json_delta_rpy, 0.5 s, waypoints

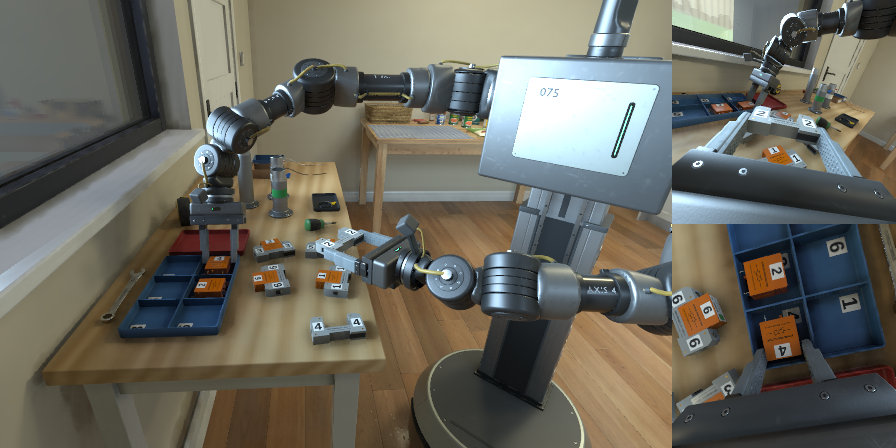R 645 -522 21, 27 28 -92, 71 -71 -1, 50. L 541 -247 114, 0 -100 -6, -100 0 -1, 89. Camera 1023 125 445, -69 -58 -43, -65 76 3

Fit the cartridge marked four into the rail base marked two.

{"right": {"position": {"x": 0.3, "y": 0.9, "z": 0.5}, "rotation": {"roll": -0.2, "pitch": -0.1, "yaw": -0.4}, "grip": 0.31}, "left": {"position": {"x": 0.0, "y": 0.1, "z": 0.2}, "grip": 0.72}}
